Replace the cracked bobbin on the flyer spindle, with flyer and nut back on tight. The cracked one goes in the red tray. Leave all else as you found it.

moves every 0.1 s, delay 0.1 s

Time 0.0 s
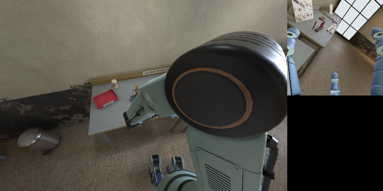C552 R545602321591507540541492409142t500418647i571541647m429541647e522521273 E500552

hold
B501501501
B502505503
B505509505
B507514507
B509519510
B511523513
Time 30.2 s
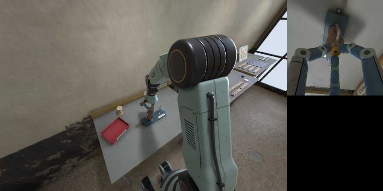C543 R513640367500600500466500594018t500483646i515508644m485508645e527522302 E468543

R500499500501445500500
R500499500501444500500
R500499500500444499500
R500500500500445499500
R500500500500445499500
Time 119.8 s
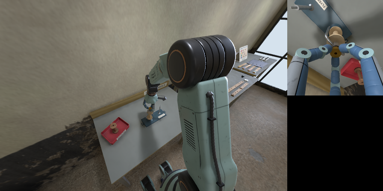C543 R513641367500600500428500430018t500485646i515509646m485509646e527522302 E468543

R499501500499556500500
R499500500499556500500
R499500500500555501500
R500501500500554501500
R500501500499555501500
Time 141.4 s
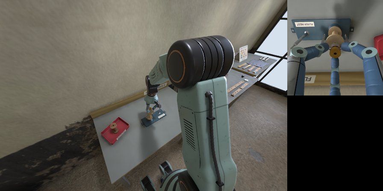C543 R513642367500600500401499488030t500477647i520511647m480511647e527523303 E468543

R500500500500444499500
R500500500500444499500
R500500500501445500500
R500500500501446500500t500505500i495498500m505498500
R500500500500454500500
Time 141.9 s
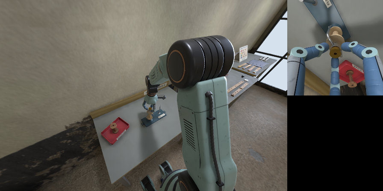C543 R513642367500600500459500409030t500477647i520511647m480511647e527523303 E468543

R500500500500464500500t500505500m505497500
R500500500500479500500t500505500i495497500m505497500
Rt500503499i496497498m505497498
Rt500512494i485490491m516492491
Rt500519489i477486484m525487483
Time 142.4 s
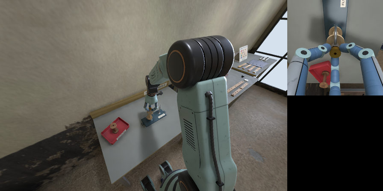C543 R513641367500600500503500400020t500482647i515510647m484509647e527523303 E468543

R500500500500503500500t500515492i481488488m520489487
R500500500500514500500
R500500500500528500500m519489488
R500499500500541500500i481490489
R500499500500550500500
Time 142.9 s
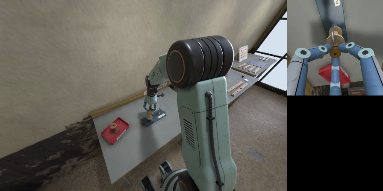C543 R513642367500600500473500404018t500483646i515508646m486509646e527523303 E468543

R501500500500554500500t500516492i479490488m519488488
R501500500500556500500t500518490i477489485m521486485
R500500500499556501500t500520489i474487483m524484483
R500500500499555501500t500520488i473486481m525484481
R500499500499555500500i474486482
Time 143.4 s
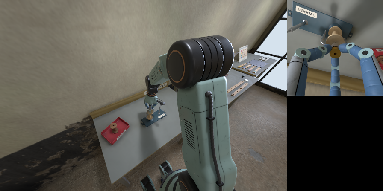C543 R513642367499600500404499472017t500484646i515508646m486509646e527523303 E468543

R500499500500556500500
R500500500500556500500
R500499500500556501500
R500499500500555501500
R500500500499556500500
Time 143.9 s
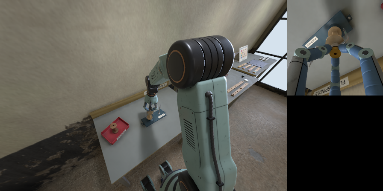C543 R513642367500600500427500569017t500484646i515508646m486509646e527523303 E468543

R500500500499556500500
R500499500500555501500
R500499500500555501500t500520489i473487482m524484483
R500500500500556500500
R500500500499555500500
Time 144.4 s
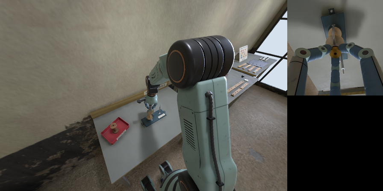C543 R513642367500600500523500597017t500484646i515508646m486508646e527523303 E468543

R500499500499555501500
R500500501500556500500
R500500501500555500500
R500500500500555500500
R500500500500555500500
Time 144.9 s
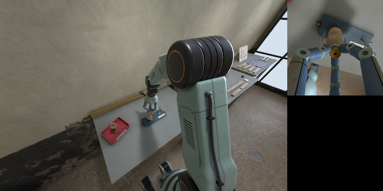C543 R513642367500600500595500530017t500484646i514508646m486508646e527523303 E468543

R500500500500556501500
R500500500500555501500
R500500500499554500500
R500500500499554500500
R500500500500546500500
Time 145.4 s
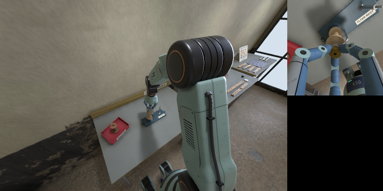C543 R513642367500600500574500433017t500484646i514509646m486508646e527523303 E468543

R500500500500535500500
R500500500500520500500
Rt500518491i476488485m523486485
Rt500514493i481491489m518489489
hold
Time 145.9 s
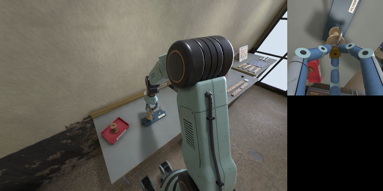C543 R513642367500600500538500408017t500483646i514509646m486508646e527523303 E468543

Rt500511495i485493492m514492492
Rt500504499i495497498m505497498
Rt500499500i501500500m499500500
Rt500497500i503501500m498501500
Rt500496500i503502500m497502500
hold
Rt500499500
Rt500499500i501501500m498501500
R500500500500498500500t500499500i501501500
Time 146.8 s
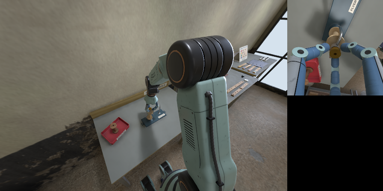C543 R513642367500600500539500408026t500479646i518511646m482510647e527523303 E468543

R500500500500486500500
R500500500500472500500t500499500i501500500
R500500500500459500500i501500500
R500500500500450500500
R500500500501446500500
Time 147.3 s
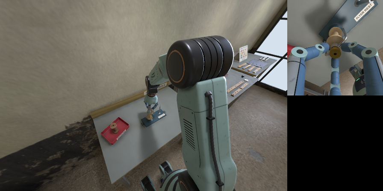C543 R513642367500600500577500437029t500478646i519511646m481511647e527523303 E468543

R500500500501445500500
R500499500500445500500
R500500500500445499500
R501500500501445500500
R500500500501445500500
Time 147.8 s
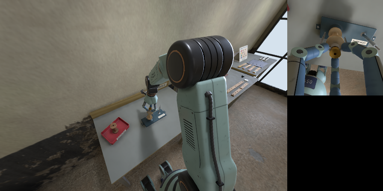C543 R513642367500600500594500535029t500477646i520511646m481511647e527523303 E468543

R500500500500446499500
R500500500500444499500
R500500501500444500500
R500500500500446500500
R500500500500445500500
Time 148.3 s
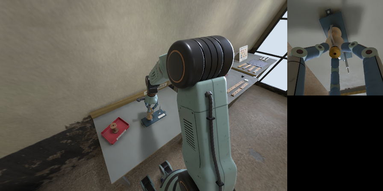C543 R513642367500600500518500598029t500477646i520511646m481511647e527523303 E468543

R500500500501444500500
R500500500501445500500
R500500500500444499500
R500500500500445499500
R500500500501445500500
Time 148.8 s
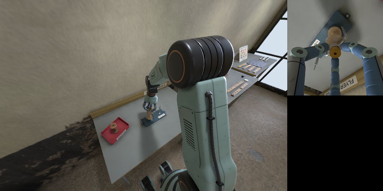C543 R513642367500600500424500565029t500477646i520511646m481511647e527523303 E468543

R500500500501444500500
R500500500500445499500
R500500500500445499500
R500500500500445500500
R500500500501444500500
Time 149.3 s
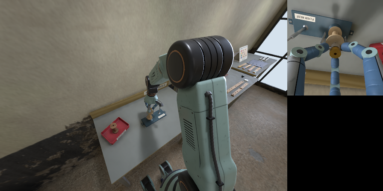C543 R513642367500600500406500467029t500477646i520511646m481511647e527523303 E468543

R500500500501445500500
R500500500500445499500
R500500500500446499500t500505500i496498500m504498500
R500500500501455500500
R500500500501465500500i496498500m504498500
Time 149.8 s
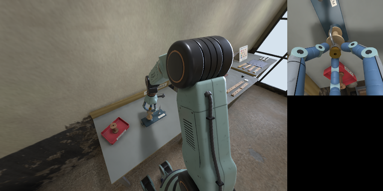C543 R513642367500600500478500402026t500480646i518511647m482510647e527523303 E468543

R500500500500480500500t500505500i496497500m504497500
Rt500499500i498499500m501500500
Rt500508497i490494495m511495495
Rt500516491i480488487m521489487
R500500500500502500500t500522487i473484480m528485480
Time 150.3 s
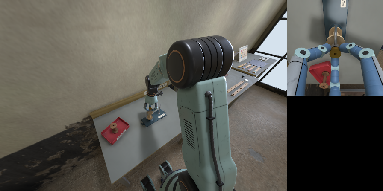C543 R513642367500600500503500400019t500483646i515509647m484509647e527523303 E468543

R500500500500514500500t500521488i474485482
R500500500500528500500i475485482m526485482
R500499500500541500500
R500499500500550500500i474486482
R500499500500554501500m524484482
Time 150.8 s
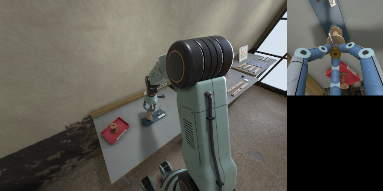C543 R513642367500600500456500410017t500484645i515508646m486509646e527523303 E468543

R500499500499555501500
R500499500499555500500
R500499500499556500500
R500499500500555500500
R500499500500555500500
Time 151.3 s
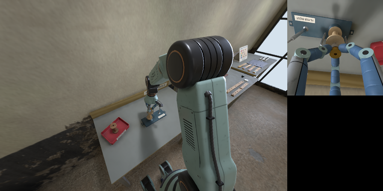C543 R513642367500600500400500492017t500484645i515508646m486509646e527523303 E468543

R500499500500556501500
R500499500500555501500
R500499500500555500500i473487482m524484483
R499499500499555500500
R500499500499555501500
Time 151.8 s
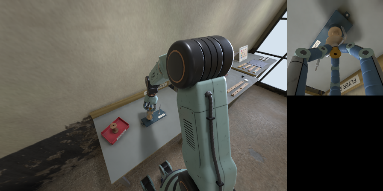C543 R513642367500600500443500582017t500484646i515508646m486508646e527523303 E468543

R500499501500556501500
R500499501500554500500
R500499501500554500500
R500499501500555500500
R500499501500555501500
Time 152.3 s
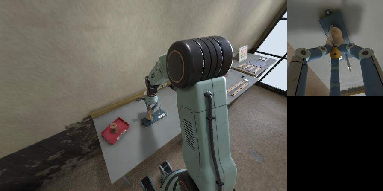C543 R513642367500600500543500590017t500484646i514508646m485508646e527523303 E468543

R500499501500554501500
R500499500500555500500
R500499500500555500500
R501499500500555501500
R501499500500555501500
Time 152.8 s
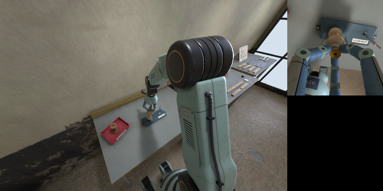C543 R513642367500600500600500510017t500484646i514509646m485508646e527523303 E468543

R500499500499555500500
R500499500499555500500
R501499500500553500500
R501499500500547500500
R500499500500536500500
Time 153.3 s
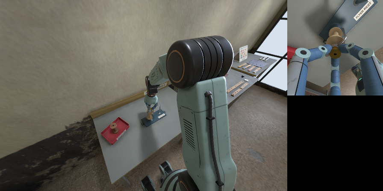C543 R513642367500600500561500421017t500484646i515508646m486508646e527523303 E468543

R500499500500521500500
Ri473488482m523482482
hold
hold
hold
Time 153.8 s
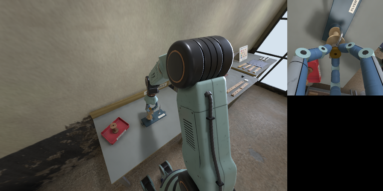C543 R513642367500600500539500408017t500484646i515507646m486509646e527523303 E468543

hold
R501498500
hold
Ri473489482m523482482
hold
hold
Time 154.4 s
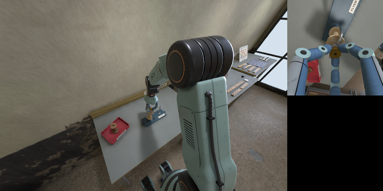C543 R513642367500600500539500408017t500484646i515508646m486509646e527523303 E468543

Rt500510495i485494492m513490492
Rt500499500i500499500m501500500
Rt500498500i502501500m498501500
Rt500496500i503502500m497502500
hold
Ri502501500
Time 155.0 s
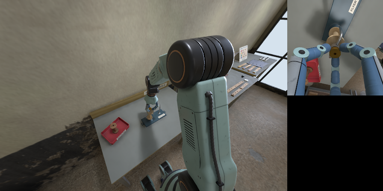C543 R513642367500600500539500408024t500480646i517509646m483511646e527523303 E468543

hold
Rt500499500i501501500m499500500
R500500500500493500500i501501500m498501500
R500500500500481500500t500498500
R500500500500469500500
R500500500500458500500t500499501i501501501
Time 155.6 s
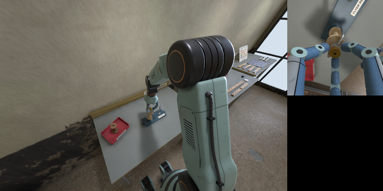C543 R513642367500600500556500417029t500478646i519511646m481512646e527523303 E468543

R500499500500451500500
R500499500500449500500
R500500500501450500500
R500500500501450500500
R500499500500453500500t500506500i495497500m503498501
